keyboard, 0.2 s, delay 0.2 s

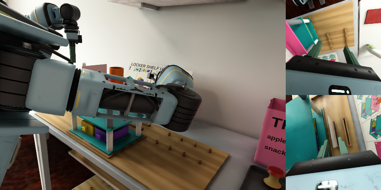R 7 315 805, -53 81 26, 63 16 76, 30. L -332 119 934, 0 100 -1, -38 1 92, 70. Base. Camera 417, 1 29 96, 100 -5 0

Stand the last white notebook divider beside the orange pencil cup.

R> a1 f8 s1 x30
